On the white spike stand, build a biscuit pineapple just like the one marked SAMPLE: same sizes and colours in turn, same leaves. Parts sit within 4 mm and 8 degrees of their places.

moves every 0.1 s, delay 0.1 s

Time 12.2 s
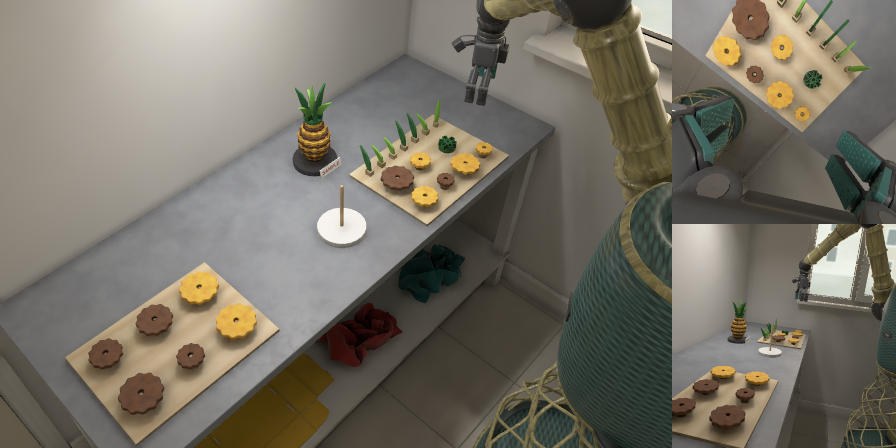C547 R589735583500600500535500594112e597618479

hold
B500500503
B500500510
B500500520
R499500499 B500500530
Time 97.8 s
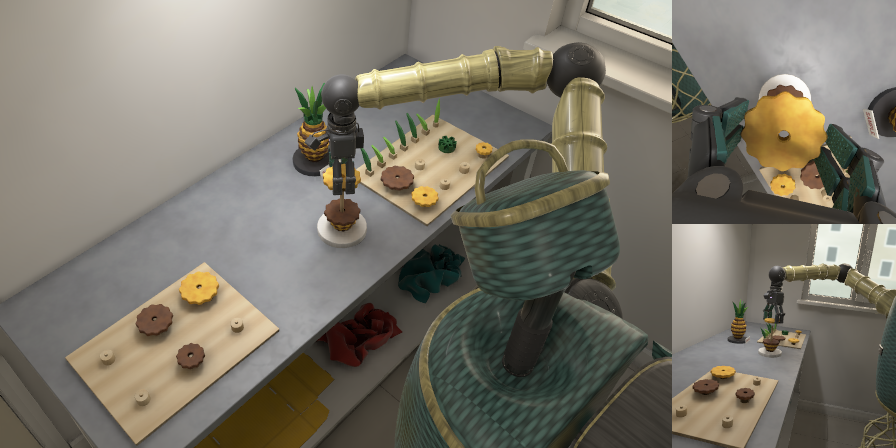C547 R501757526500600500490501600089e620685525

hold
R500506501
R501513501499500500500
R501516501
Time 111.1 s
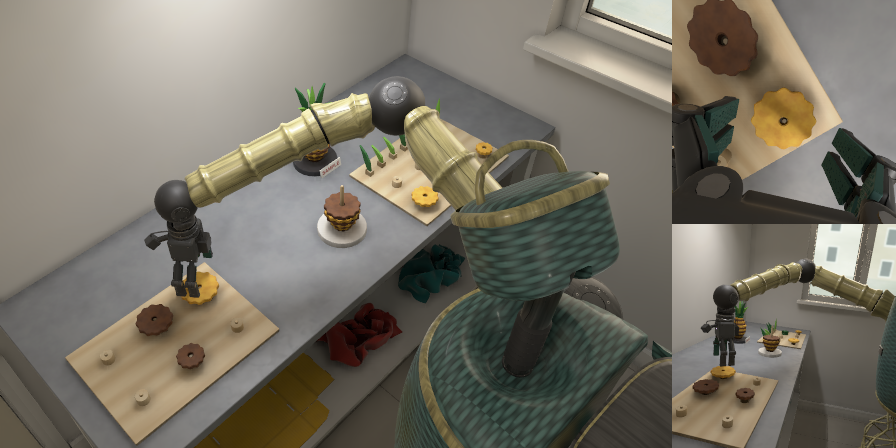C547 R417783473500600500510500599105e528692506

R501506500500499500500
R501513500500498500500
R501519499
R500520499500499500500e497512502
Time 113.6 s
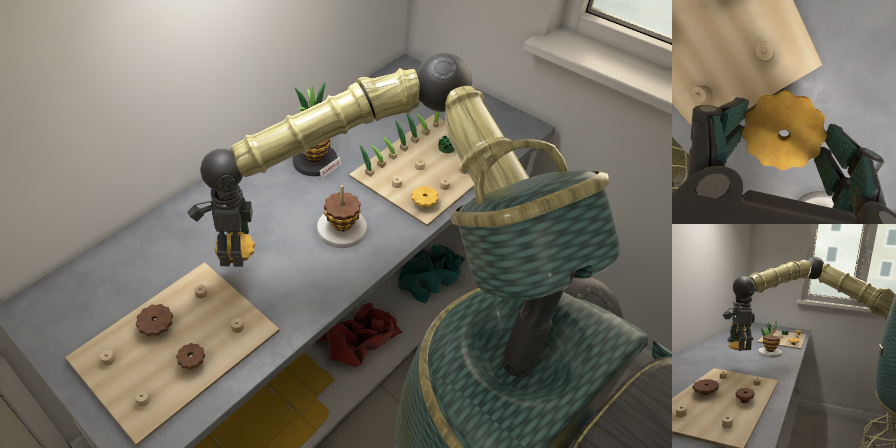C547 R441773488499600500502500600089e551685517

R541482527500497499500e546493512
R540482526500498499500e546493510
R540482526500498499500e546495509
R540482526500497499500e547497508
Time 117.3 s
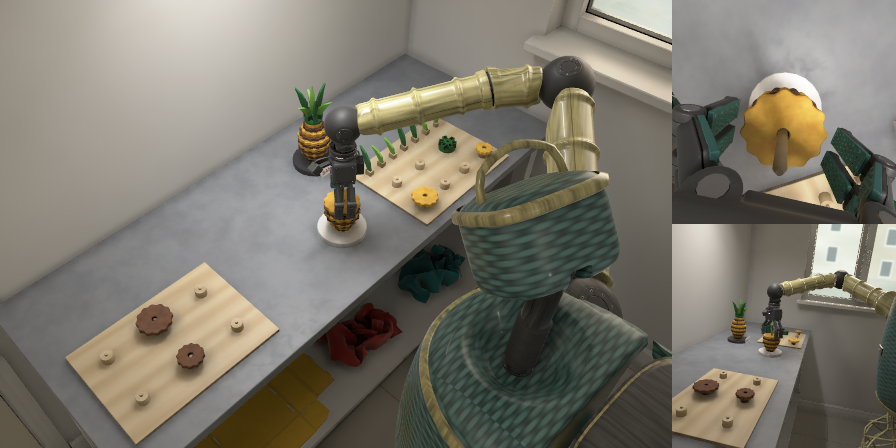C547 R502778527500600497491503600103e619695528

R495479496
R488473491e491489498
R477478483e479489499
R466491475e464489500
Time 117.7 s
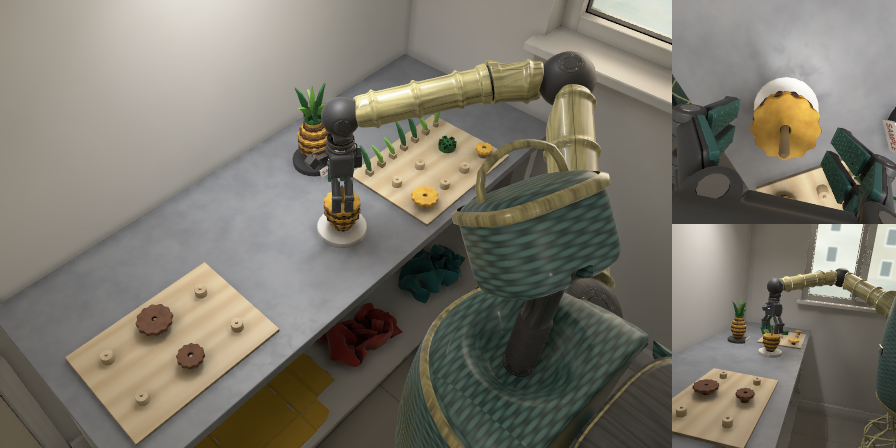C547 R499770525500600497491502600103e617691528

R458500470e455491500
R457503469500501500500e453493499
R458504468e453494497
R458503468e453494495
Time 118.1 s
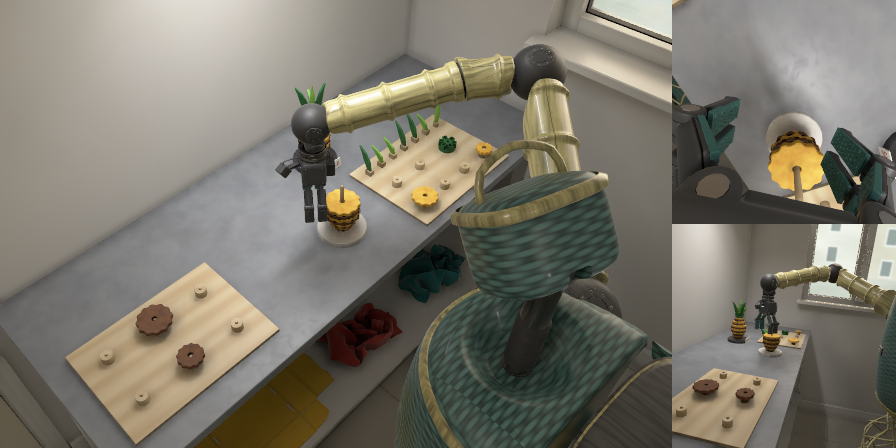C547 R482768513500600498491502600103e599687527

R457503468e452496494
R457503469e452497492
R457503469e452498490
R457503468e452499488
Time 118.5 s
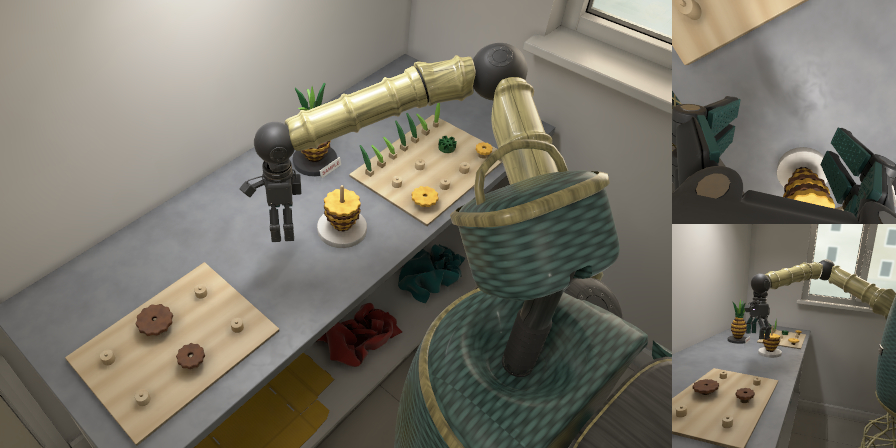C547 R464770500500600498492502600103e578684524

R457503469501501501500e453501487
R459503470e455501485
R458503469e454501483
R457503468e454502481
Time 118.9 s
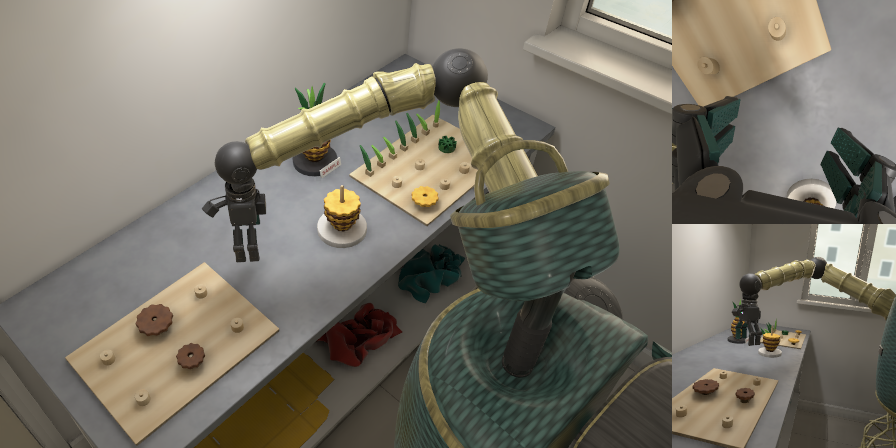C547 R445771486500600499493501600103e557684519

R458503469500501500500e456504480
R459503469e457505478
R458503469e457505476
R457504469e458508475
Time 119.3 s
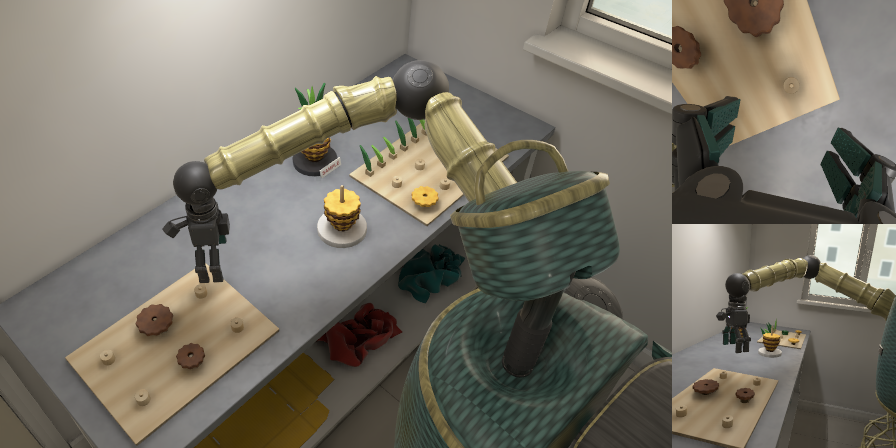C547 R426772473501600499494501600103e537686509

R458504470e460509474
R460507471e462509473
R463511473501501501500e464511473
R467515476e469514476
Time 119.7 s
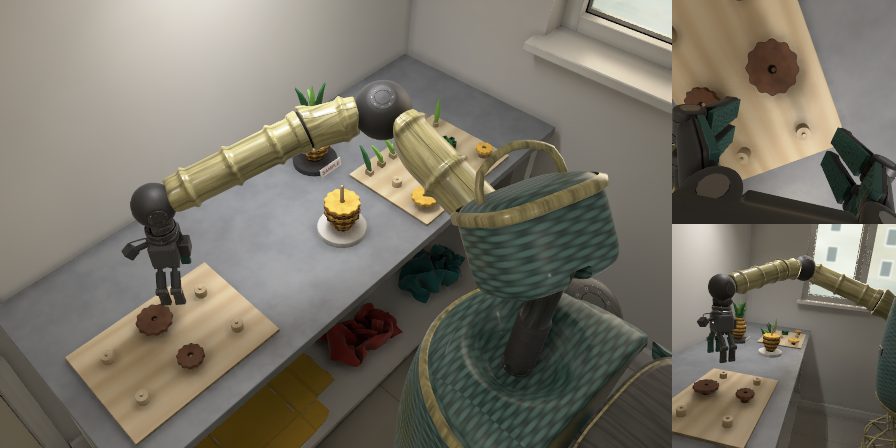C547 R408775460501600499493501600103e518690498

R474515481e476514481
R483513488
R491509494
hold
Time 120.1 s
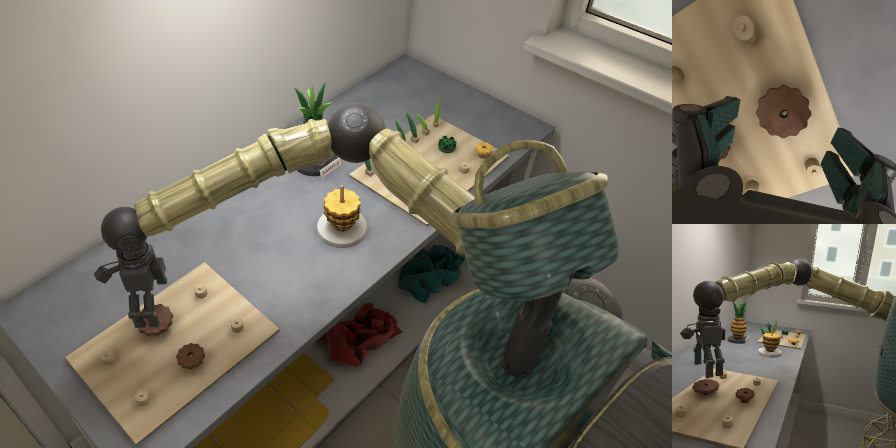C547 R396781451501600500494500600103e507695489

hold
R500499500
R500500500
R500503500500500500492
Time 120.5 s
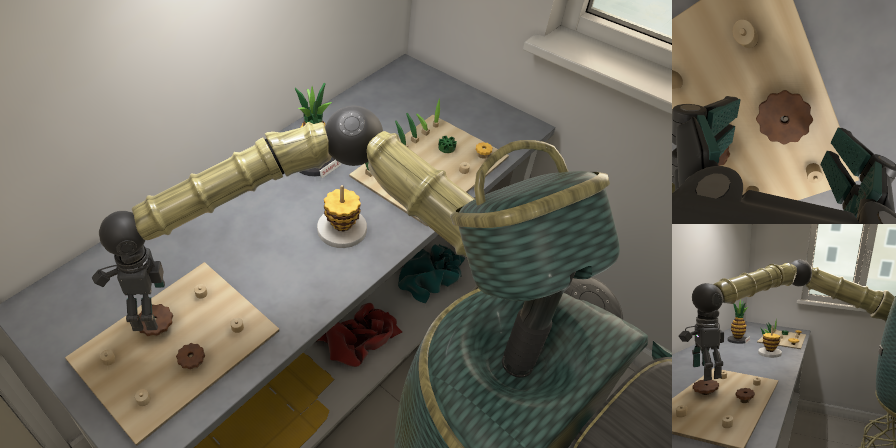C547 R395782451500600500494500600103e506696488

R501509501500499500500
R500516501
R500521500500499500500e498513502
R500521500
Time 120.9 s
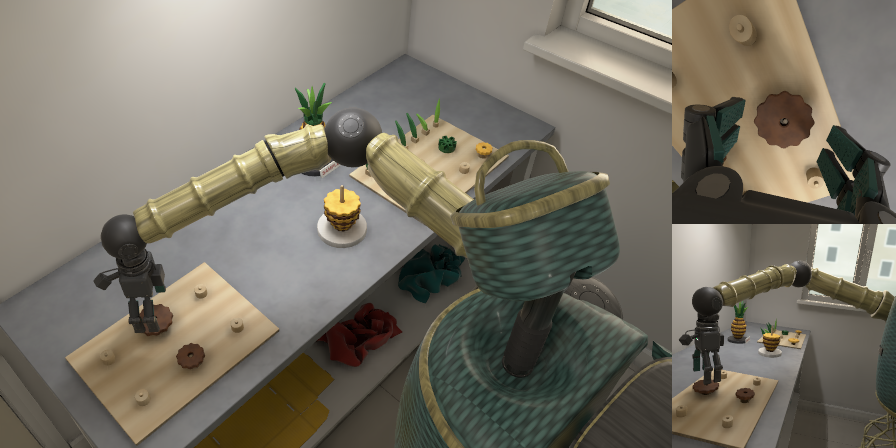C547 R395786451500600500493500600095e505698488

R501517501
R500510500
hold
hold
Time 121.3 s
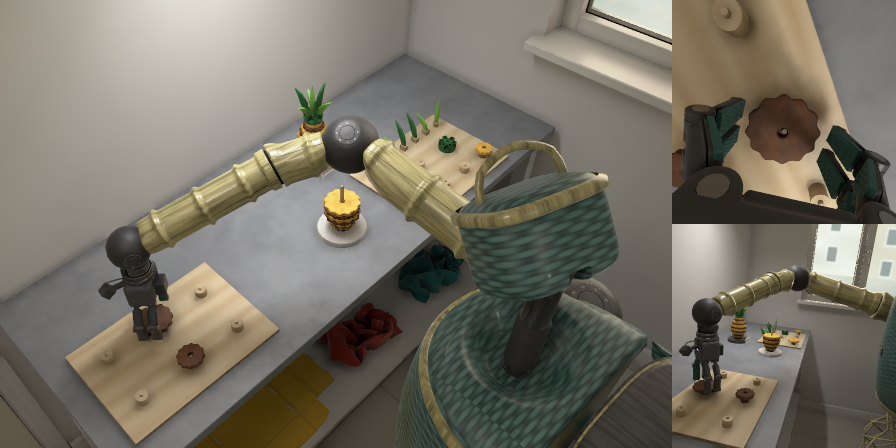C547 R396793451500600500493500600095e504702488

hold
R501499500500500500481
hold
hold
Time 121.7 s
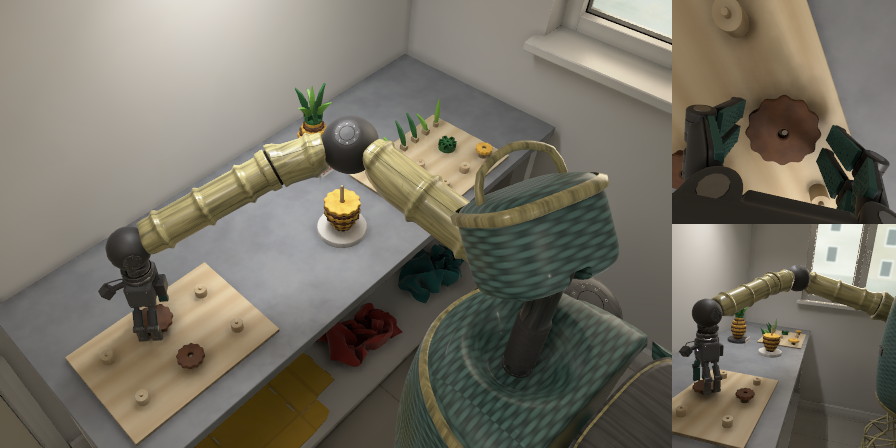C547 R396793451500600500493500600088e504702488

hold
R500496500
R500488500
R504478503e507489504
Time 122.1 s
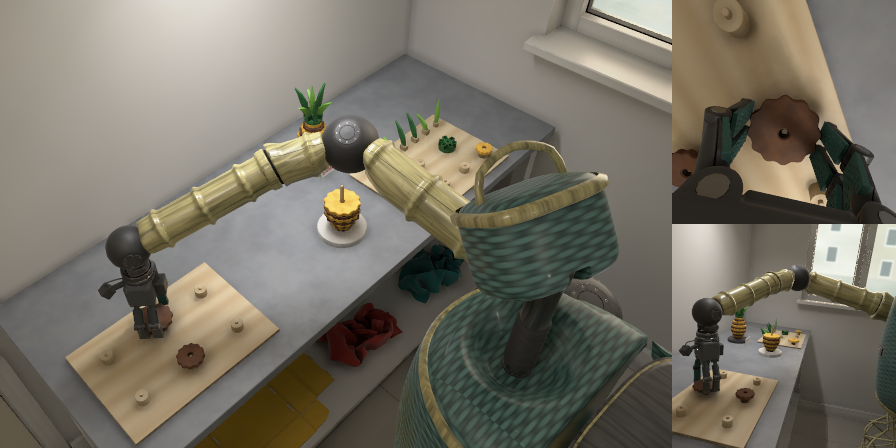C547 R396792451500600500493500600078e505701488

R513471509500501500500e516484512
R524473518500503500500e526479519
R535480525500503500500e534480525
R540485529500502500500e539484529
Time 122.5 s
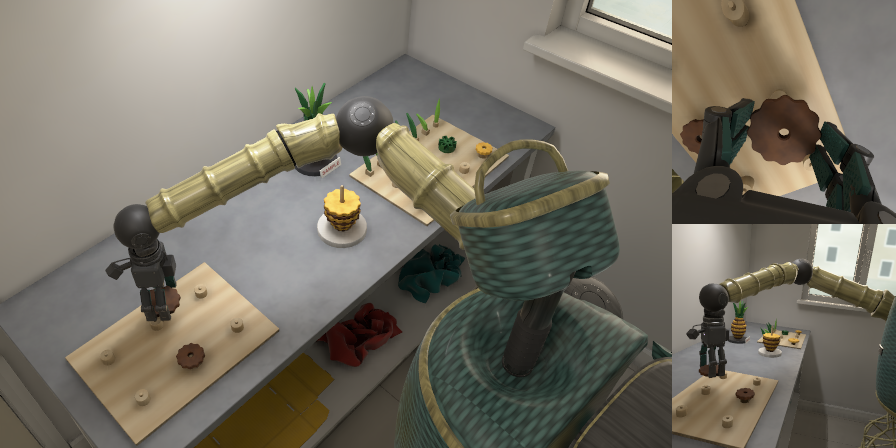C547 R403781456500600500496500600078e511694493

R541486530500503499500e541485528
R541486529500503499500e542486526
R542486530500503499500e544487525
R543486531500503499500e545488523
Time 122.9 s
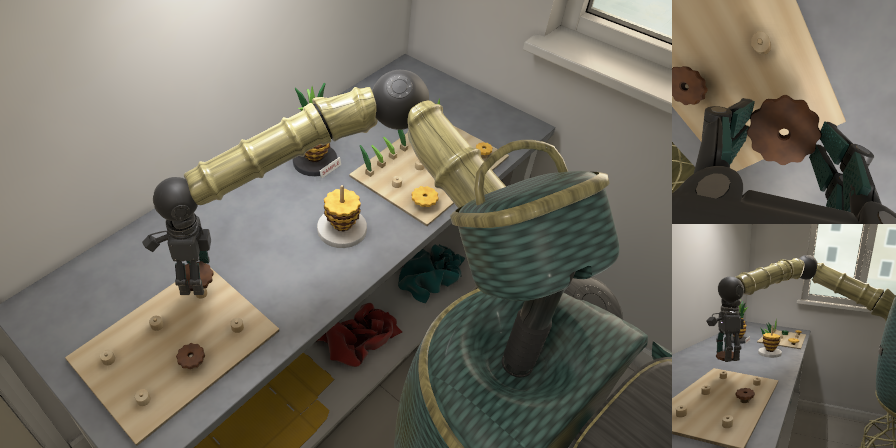C547 R421775469499600500499500600078e529687505

R543487531499503499500e545489521
R542487531499503499500e545490519
R541486531500503499500e546491517
R542486530e546493515
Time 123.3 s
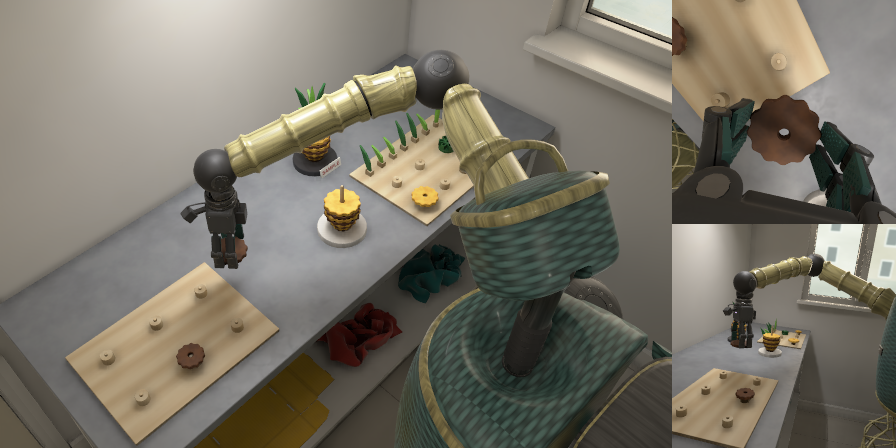C547 R440769483499600499504501600078e549682514

R542486530500502499500e547494514
R542486531500503499500e548494512
R542487531500503499500e547495510
R542487530500503499500e548497509
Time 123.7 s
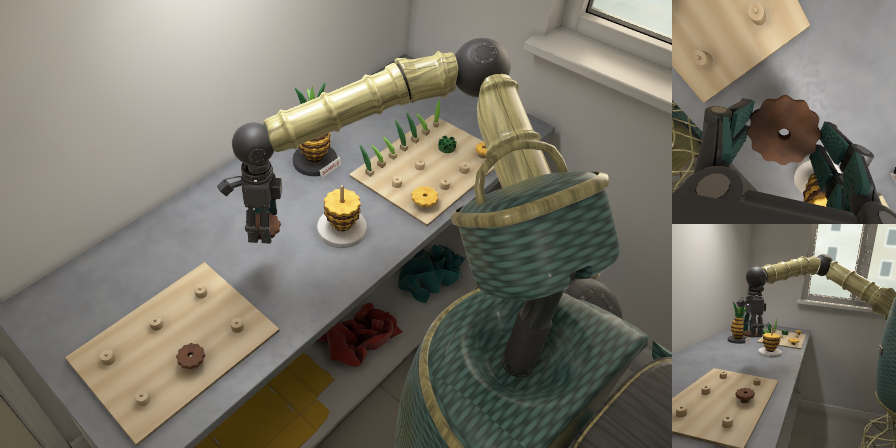C547 R458763496499600499508501600078e570679521

R542486530500503499500e548499507
R541488530500503500500e547500505
R541491530500503499500e545502504
R539492529501502499500e543504503
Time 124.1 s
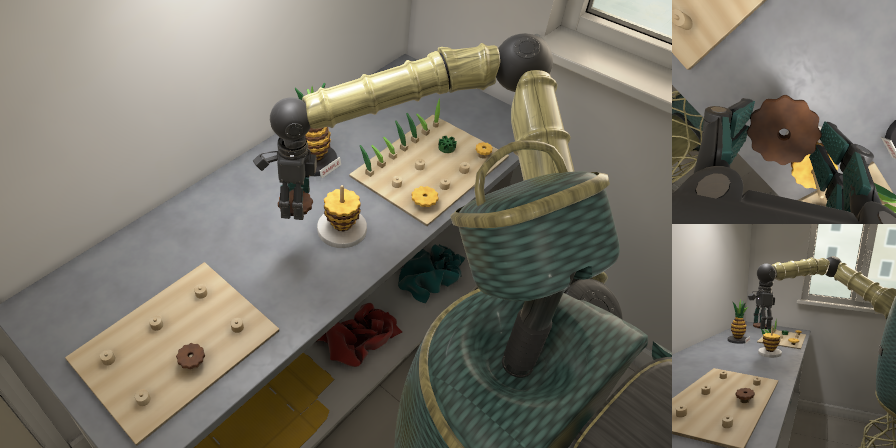C547 R476757509499600499513501599078e592679524

R538495528501502499500e542508503
R537498527500502499500
R535500525
R529501521500501499500
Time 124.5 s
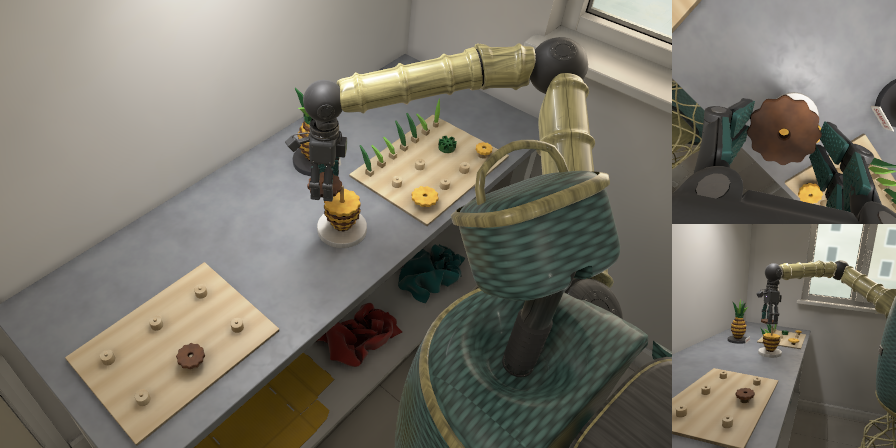C547 R493756521500600499515501599078e610682525

R520501514
R512501508501501500500e513506500
hold
hold
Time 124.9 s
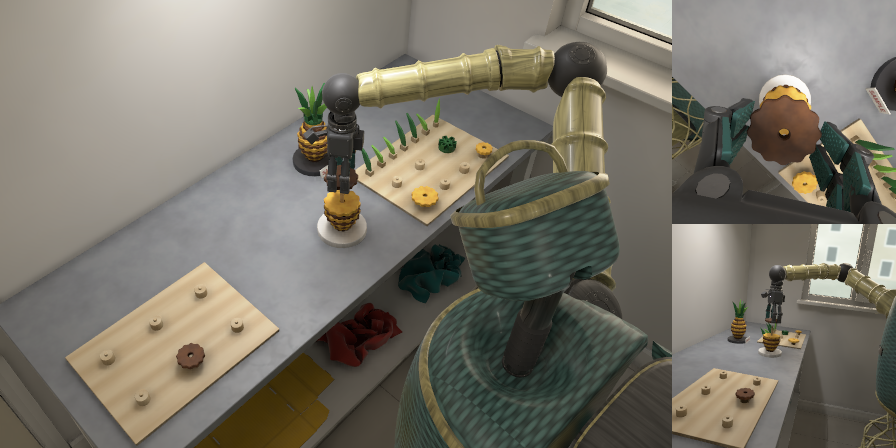C547 R501756526499600500517500599078e620684525

R499499500500500499500
hold
hold
R501506500498500500500
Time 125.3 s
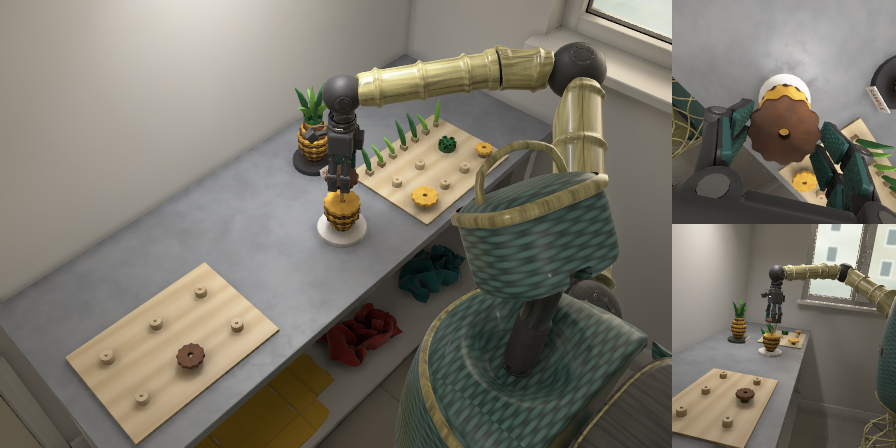C547 R501756526500600500517500599078e620684525

R502513500497500499500
R501515501
R500514500
R500515499
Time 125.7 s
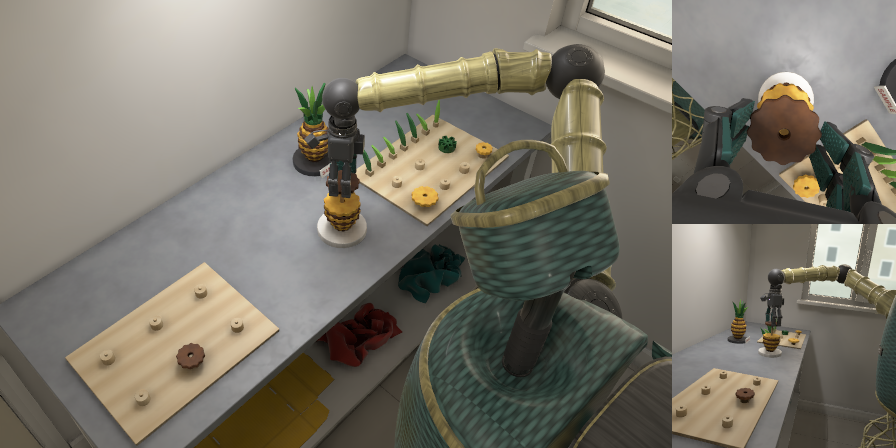C547 R502761527501600497517503599078e620686525

R500519499e499510504
R500523500
R500522501
R501516500
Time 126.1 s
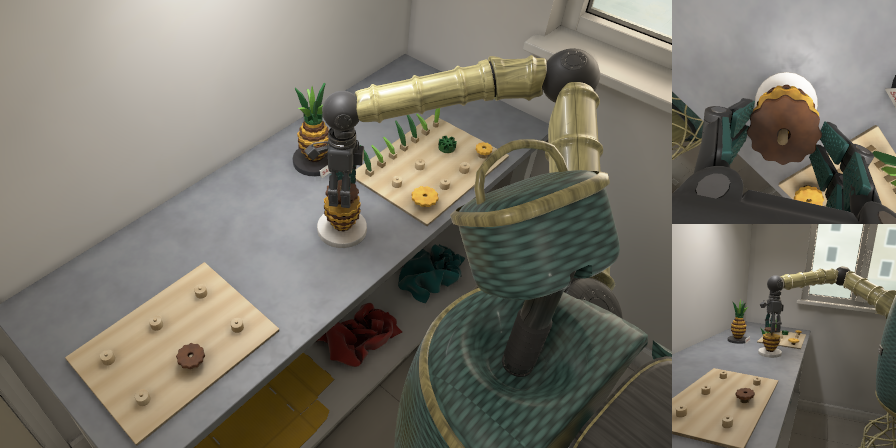C547 R502770527501600497517503599078e619689527

R501511500
R500506500
hold
hold
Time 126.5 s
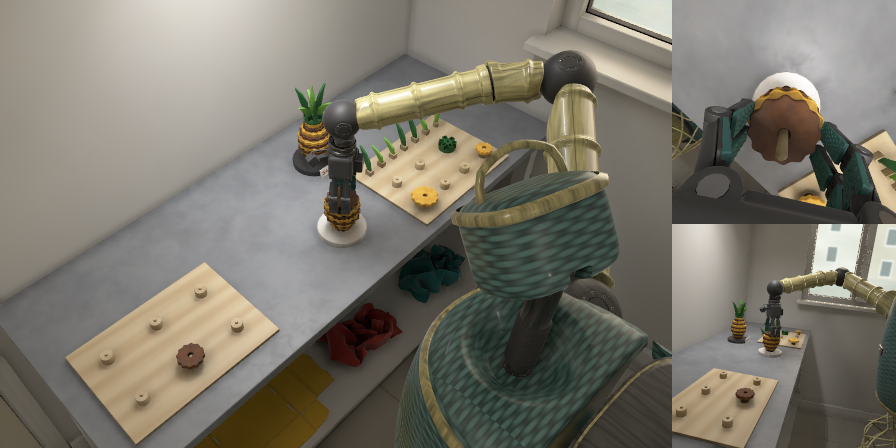C547 R502774527501600497517503599078e618691527

R501499500500500500515
hold
R500499500
hold
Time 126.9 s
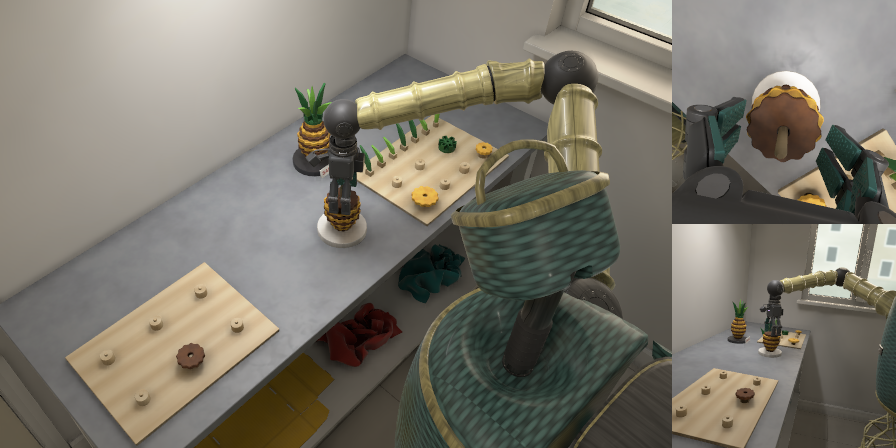C547 R502774527501600497517503599093e619691527

R499498499
R499492499
R501484500
R509477503e512497497
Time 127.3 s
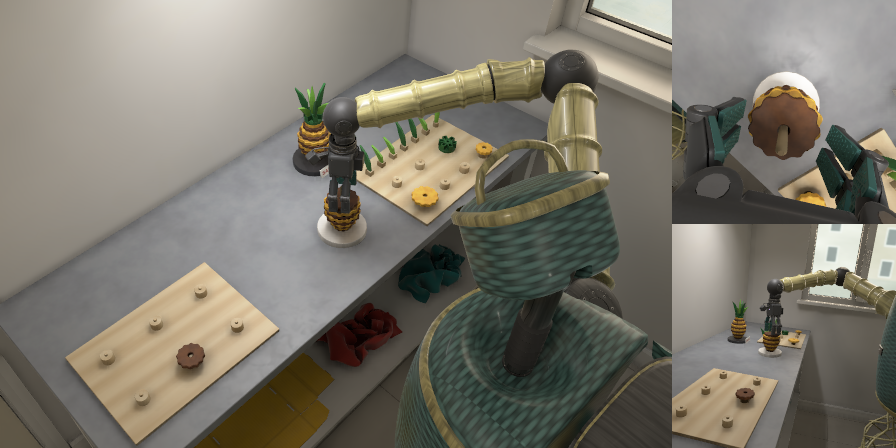C547 R502772527501600497517503599093e618690527

R519476507500499500500
R532489512501498500500
R542503516
R546510518500498500500e546519493
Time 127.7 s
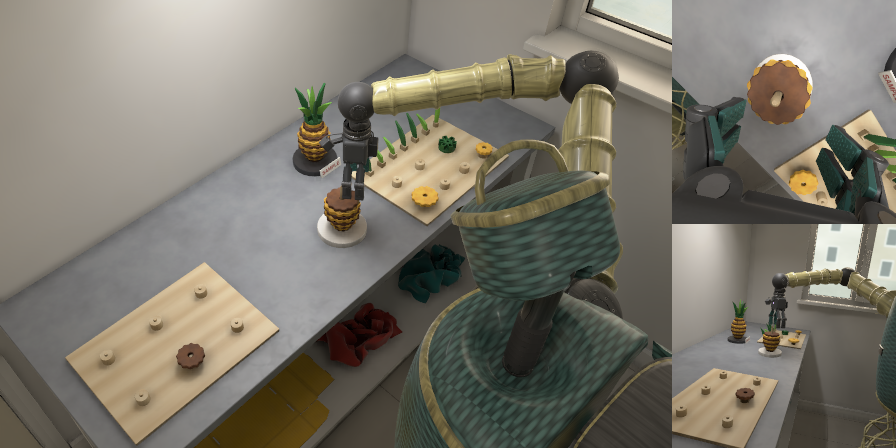C547 R512765531501600498515502599093e628690525

R547511519500498500500e546523492
R547511518501499500500e544523490
R546511518501499500500
R545513517501498500500
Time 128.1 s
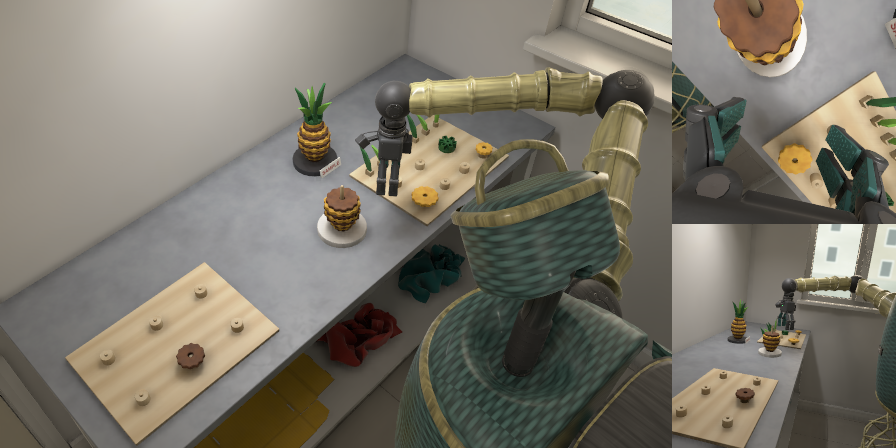C547 R533770539500600498513502599093e648699521

R542515516
R538517514501499499500
R532517512
R523515508
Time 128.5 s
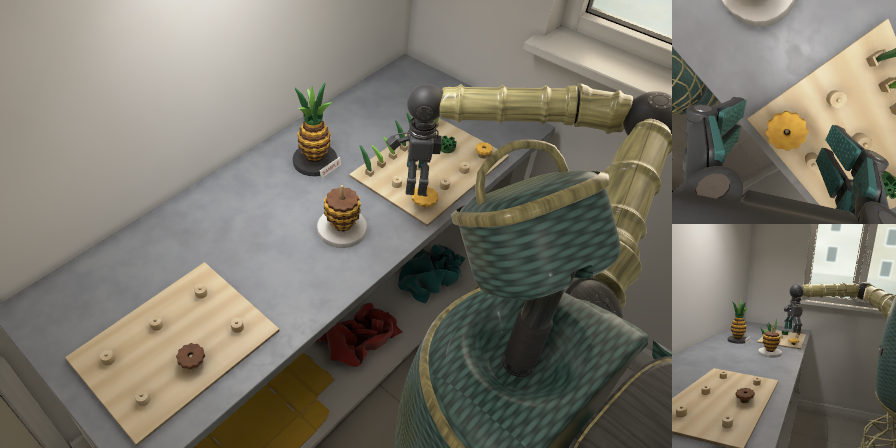C547 R551777546500600499510501599093e665708515

R514511505501499500500
R506506502
hold
hold
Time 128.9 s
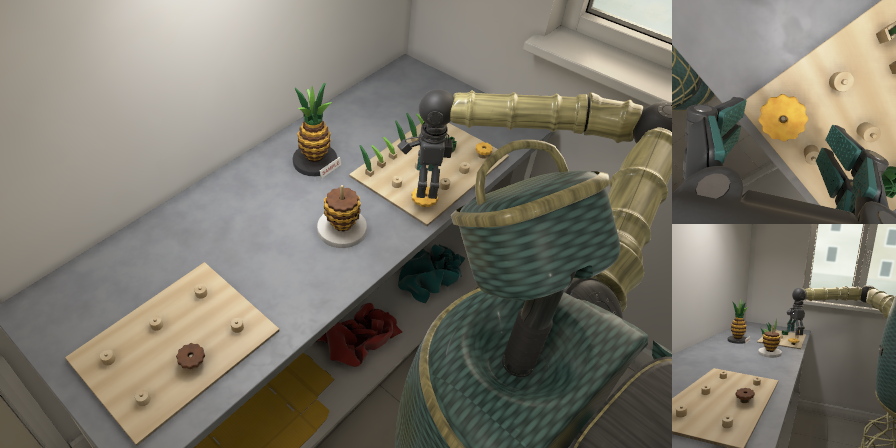C547 R556782548500600500509500600093e671712512

hold
hold
hold
R499499499
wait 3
R500506499500498500492
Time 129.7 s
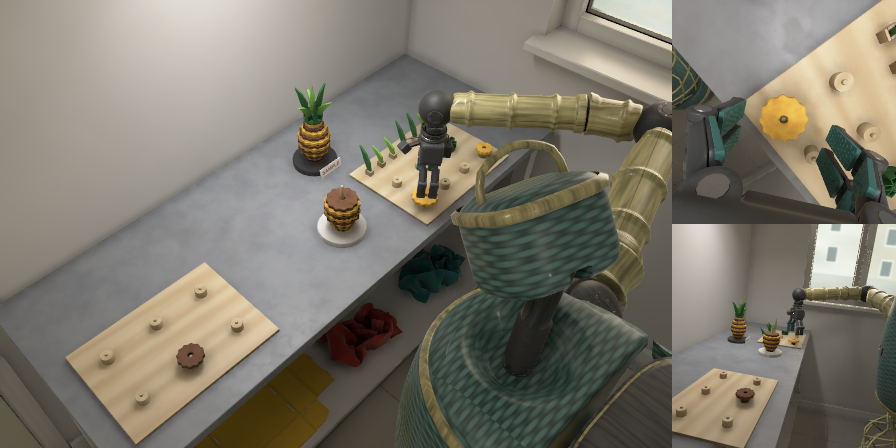C547 R556781548500600500509500600093e670712512

R500513499500496500500
R500519499500496500500
R500520500500496500500e498506502
R500518499e498507502
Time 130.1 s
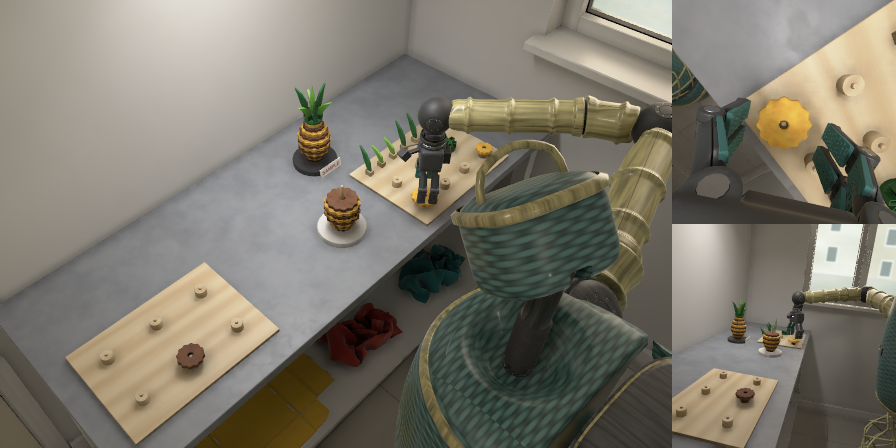C547 R556788547500600500504500600085e670713513

R500513499
R501506499
hold
hold
